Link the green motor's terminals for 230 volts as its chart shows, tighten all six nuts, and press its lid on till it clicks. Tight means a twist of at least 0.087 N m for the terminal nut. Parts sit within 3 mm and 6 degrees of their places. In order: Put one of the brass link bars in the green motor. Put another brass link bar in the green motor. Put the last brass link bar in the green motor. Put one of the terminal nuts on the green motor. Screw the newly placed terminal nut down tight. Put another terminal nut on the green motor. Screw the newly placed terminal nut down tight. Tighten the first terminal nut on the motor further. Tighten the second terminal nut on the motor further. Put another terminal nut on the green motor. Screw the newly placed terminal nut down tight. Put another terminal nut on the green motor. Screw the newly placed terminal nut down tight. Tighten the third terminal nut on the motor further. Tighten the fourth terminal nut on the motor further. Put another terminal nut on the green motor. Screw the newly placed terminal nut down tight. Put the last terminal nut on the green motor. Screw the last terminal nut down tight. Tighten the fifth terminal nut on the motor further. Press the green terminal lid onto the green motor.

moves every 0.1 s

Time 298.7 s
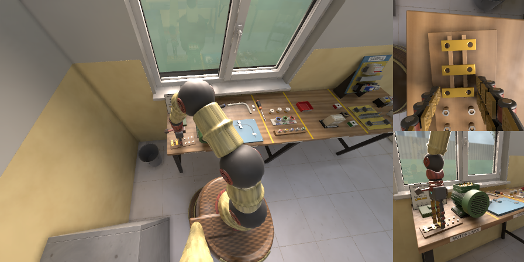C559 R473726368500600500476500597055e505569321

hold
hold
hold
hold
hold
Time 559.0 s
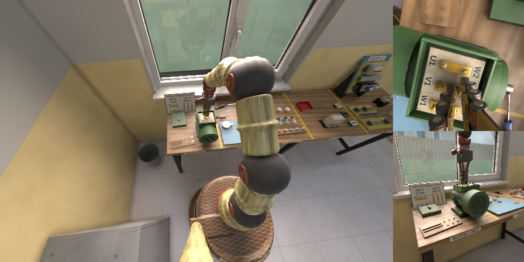C559 R522684402500600500459500591007e537552319

R502499500500509500500
R502499500500515500500
R502499500500512500500
hold
hold
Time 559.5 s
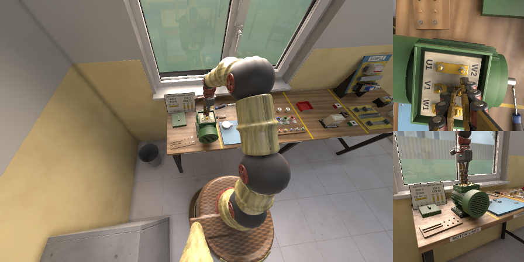C559 R522684402500600499472501596007e538552320

R502499499501501500510
R502499499501501500507
hold
hold
hold
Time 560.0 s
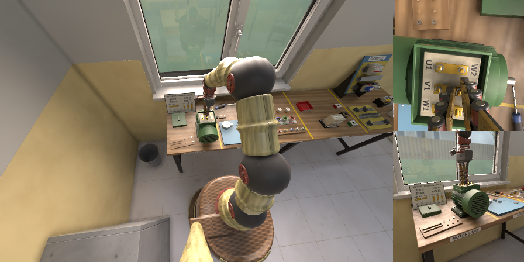C559 R522684402500600500473500596012e538552319

hold
hold
hold
hold
R501495499
R501490499
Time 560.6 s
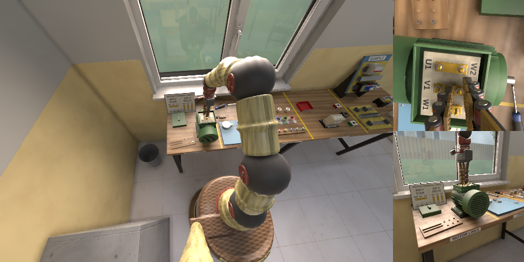C559 R522684402500600500473500596014e538551319

R501487499
R501488498500499500500
R501492496500495500500
R502495494500490500500
R502498490500486500500
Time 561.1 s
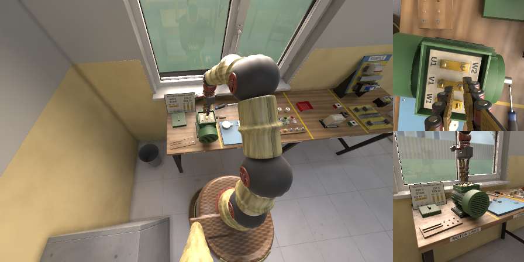C559 R522679401500600500466500594014e538549316

R503498487500485500500
R503499485500484500500
R503499487500484501500
R502498489500485501500
R502498493500488500500
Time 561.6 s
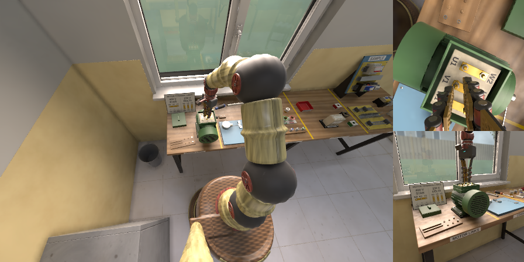C559 R523679395500600500444500583014e539547312

R502499496500493500500
R501499498
hold
hold
hold
R501502499500501500500
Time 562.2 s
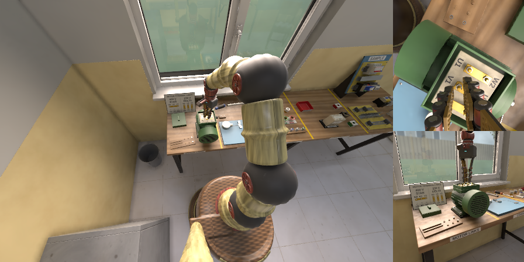C559 R523679394500600500437500578014e539546312

R501506499500503500500
R501508499
R501506499500502500500
R502504498
R502502498500500500486
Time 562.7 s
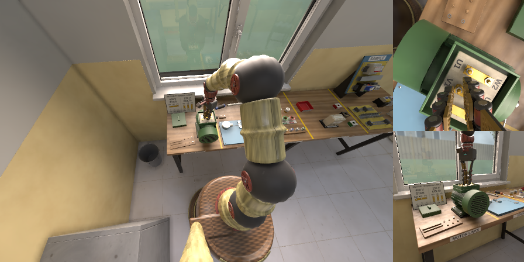C559 R523683394500600500439500580014e538548313

hold
R501499499
hold
hold
hold
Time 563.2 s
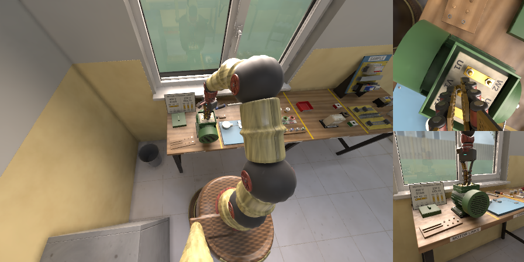C559 R523684394500600500439500579007e539548314

hold
hold
hold
hold
R502499499500510500500
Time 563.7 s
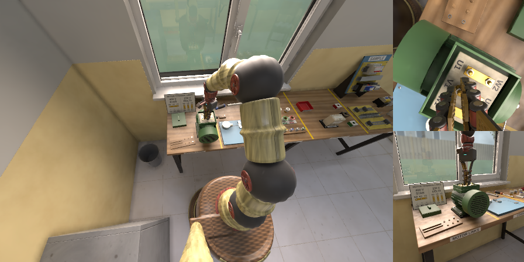C559 R523684394500600500439500579006e539548314

R501499499500519500500
R501499499500522499500
R501499499500520499500
R502499500500517500500
R502499500500513501500
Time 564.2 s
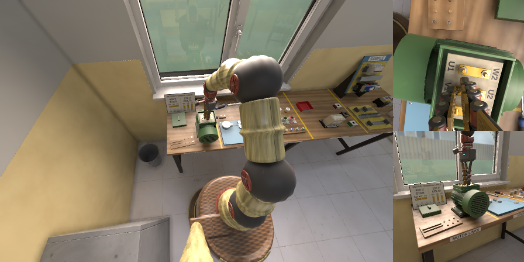C559 R523684394500600499469501595007e538548314

R502499500501508500500
hold
hold
hold
R502499500500501500510
R502499500500501500506
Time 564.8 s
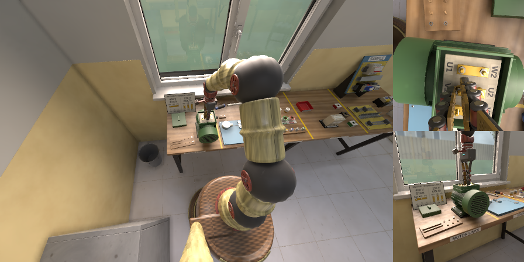C559 R523684394500600500473500596007e538548314

hold
hold
hold
hold
hold
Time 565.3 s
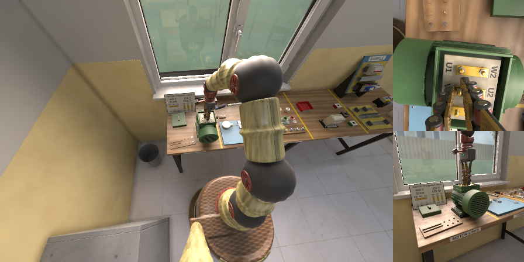C559 R523684394500600500474500597013e539548314

hold
R502487499
R500476498500499500500
R490468493501497500503
R475471484500495500500
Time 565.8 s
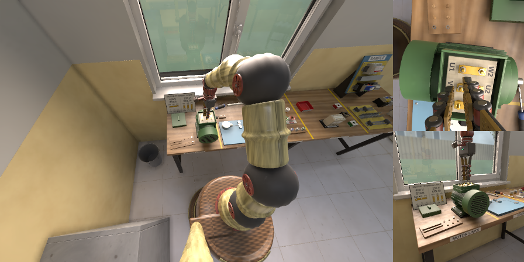C559 R519675391500600500472500596013e538545309

R459485477500492500500
R450503473500489500500
R452527472500484500500
R459541477500481500500
R473555483499481501500
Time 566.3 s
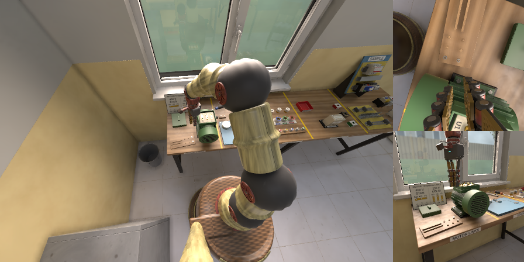C559 R497685380501600500448500586016e529545306

R485560490500482501500
R495560494500485501500
R499554497500489501500
R501546498500493501500
R502538498501496501500
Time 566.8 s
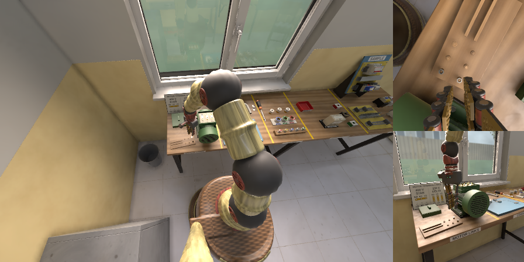C559 R494713378501600499432501573016e521560319

R502528499
R501519499
R501509499
hold
hold
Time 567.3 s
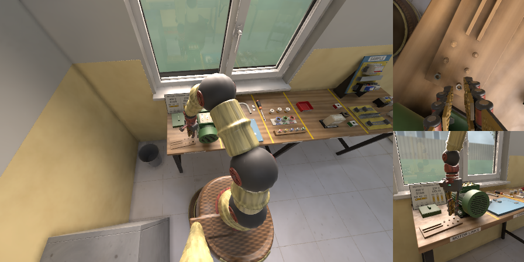C559 R494721378500600500431500573016e519565323

hold
R501504500
R501509500500501500500
R502511499
R501508499
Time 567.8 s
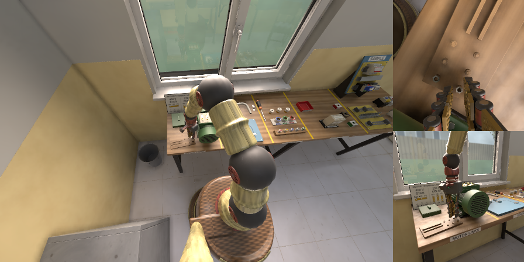C559 R494724378500600500432500573016e518568324

R501505499
R501503499
hold
hold
R501500499500500500484
hold
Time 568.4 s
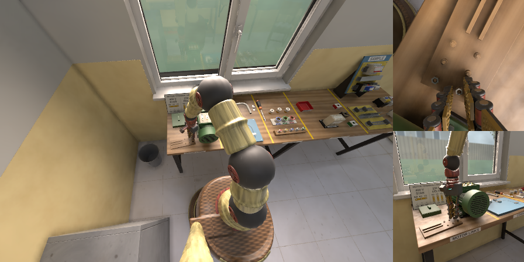C559 R494726378500600500432500573016e518569325

hold
hold
hold
hold
hold
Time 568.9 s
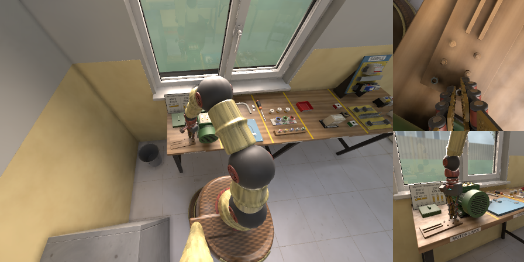C559 R494726378500600500432500573007e518569325

hold
hold
hold
R501487499
R501475499500499500500
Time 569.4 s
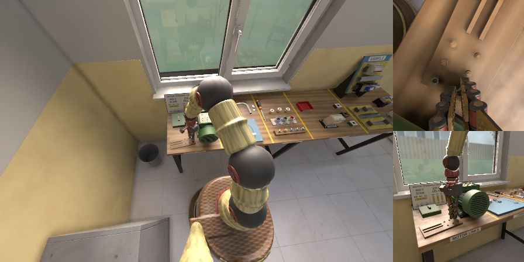C559 R495725377500600500432500573006e518568324

R501463500500491501500
R501460499500480500500
R500458501500465500500
R500459501499452500500
R501460500499446500500
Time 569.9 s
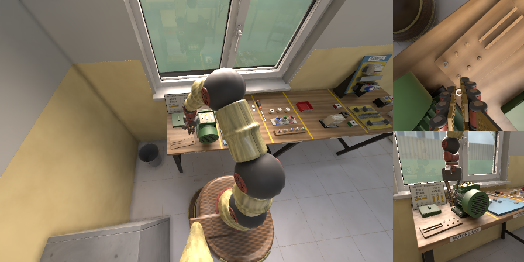C559 R494707378500600501410500544006e522556316

R501459500499444500500
R501459500500444500500
R502459500500444501500
R506461502500445500500
R512462504499445500500
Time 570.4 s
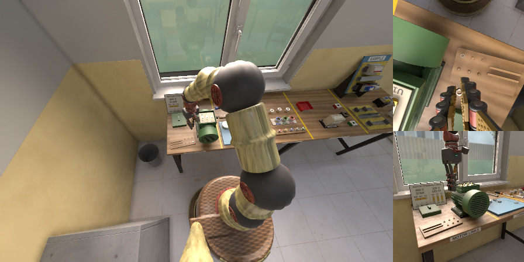C559 R495685378500600501420500440006e527546306

R518465508499444500500
R524470510500444500500
R529477513500444500500
R533483513500444500500
R535490515500444500500
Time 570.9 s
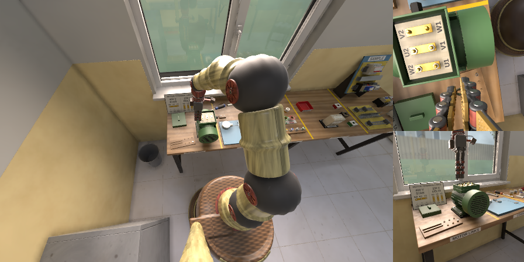C559 R507672384500600500507500400006e534542303

R536494516501444500500
R536500516501444500500
R536505515500444500500
R533511513500444500500
R529515511501446500500
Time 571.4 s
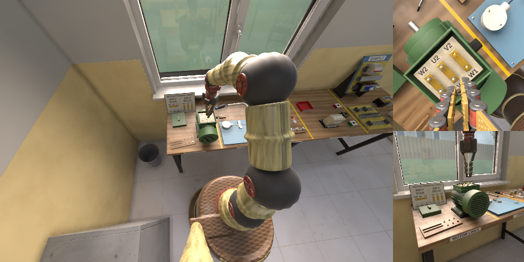C559 R525673393500600499588500452006e540544308

R520517507501457500500
R512515503501470500500
R505509500501484500500
hold
hold
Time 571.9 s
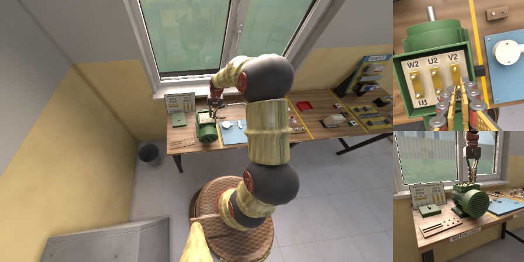C559 R531680395500600500600500498006e542547312

hold
R501500499
R501502500
R501504499
R501504499
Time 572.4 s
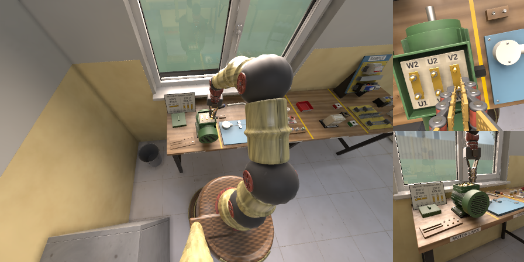C559 R531681395500600500600500497006e542547313

R501504499
R501504499
R501503499
hold
R502501499
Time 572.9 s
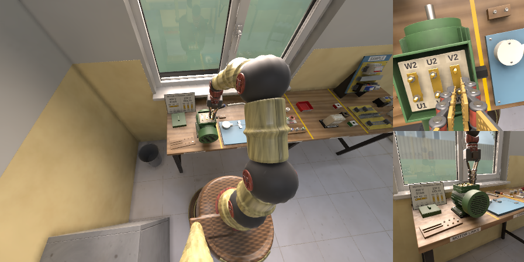C559 R531683395500600500600500497006e542548314

hold
hold
R501501500500512500500
R501500500500525500500
R502500500500540500500
R502501500500550500500
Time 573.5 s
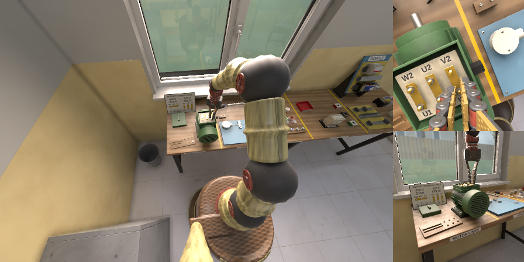C559 R531683395500600500594500466006e542548314

R502501500500556499500
R502501500500557499500
R502501500500557500500
R502501500500558500500
R502501500500558500500
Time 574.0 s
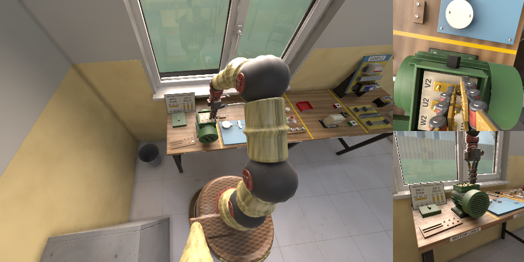C559 R531683396500600500522500402006e542548315

R502501500500557500500
R502501499500557499500
R502501499500557499500
R502501499500558499500
R502500499500558500500
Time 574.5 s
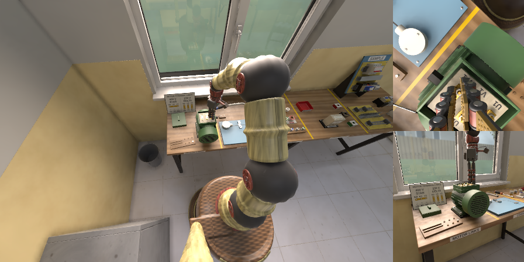C559 R531683396500600500429500430006e542548315

R502501499500557500500
R501501499500557500500
R501501499500558499500
R501501499500558499500
R501501499500557500500
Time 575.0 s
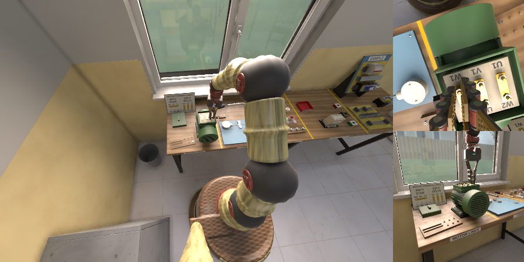C559 R531683395500600500403500524006e542548315

R501500499500557500500
R501500499500558500500
R501501499500558499500
R501500500500557499500
R501500500500557500500
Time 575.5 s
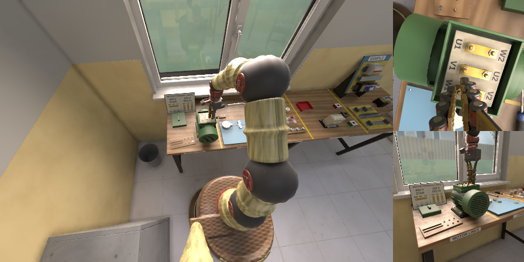C559 R531683395500600499469501595006e542548314

R501500500501557500500
R501500500501558499500
R501500500500558499500
R501499500500554499510
R501499500500535500508
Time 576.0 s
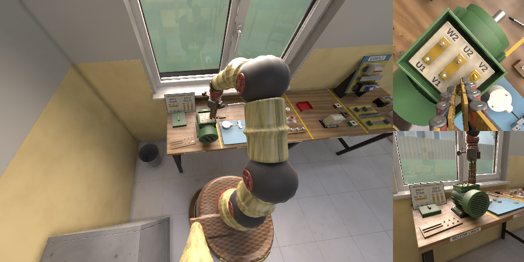C559 R531683395500600500564500577006e542548314

hold
hold
hold
hold
R501498498500496500500
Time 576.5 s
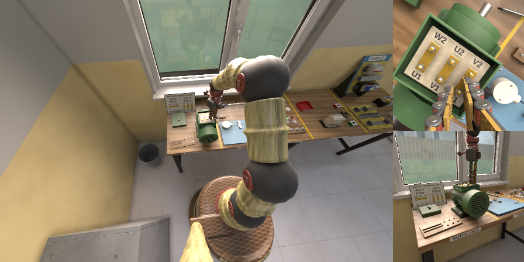C559 R531683395500600500572500569014e542548314

R502496498500476500500
R502494499501454500500
R502495500501442500500
R501497499500440501500
R501498499500439501500
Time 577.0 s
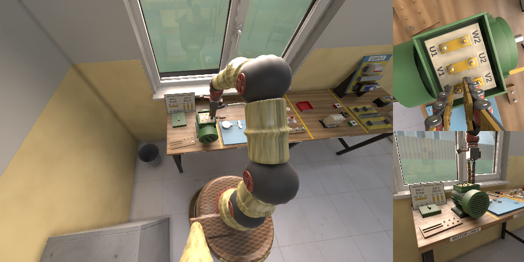C559 R531682395500600500505500600014e542548313

R502498500500439501500
R502498499500439500500
R502498499500439500500
R501498499500439501500
R501498500500439501500
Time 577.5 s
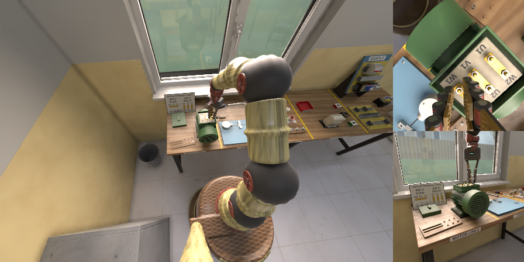C559 R531682395500600500420500559014e542548313

R501499500500439501500
R501499500501439500500
R501499500501439500500
R501498500500439500500
R501498499500440501500
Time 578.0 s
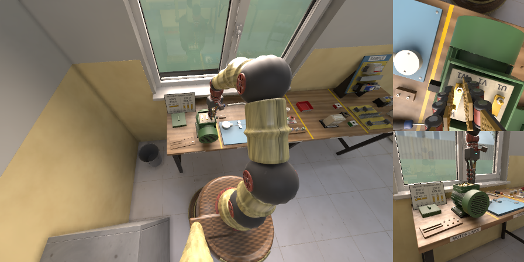C559 R531682395500600500416500446014e542548313

R501498499500440501500
R501498499500439501500
R500498499500439500500
R500500499501439500500
R500501499501439501500
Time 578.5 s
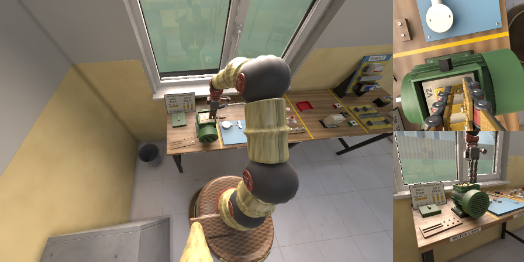C559 R531682395500600500508500400014e542548313

R501501499500439501500
R501500499500439500500
R501500499500439500500
R500500498500443501486
R501499498500464501500
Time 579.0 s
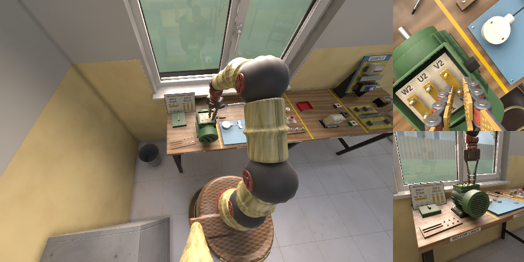C559 R531683395500600500592500460014e542548314

R501499498500486500500
hold
Re500499506
hold
hold
